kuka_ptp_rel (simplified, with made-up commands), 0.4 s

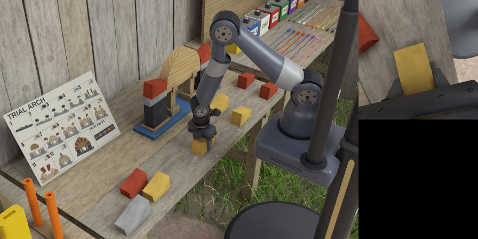R joints -25 61 101 -22 24 -44, 405 121 16, 0 -17 -98, -100 1 0, 50. Torso joints 528. Base. Camera -348 1350 1197, 47 -66 -59, -81 -59 1

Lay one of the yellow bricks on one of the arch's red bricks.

PTP_REL {A1 0.02, A2 -2.77, A3 0.96, A4 1.40, A5 1.68, A6 -1.57}
GRIP(40.9)
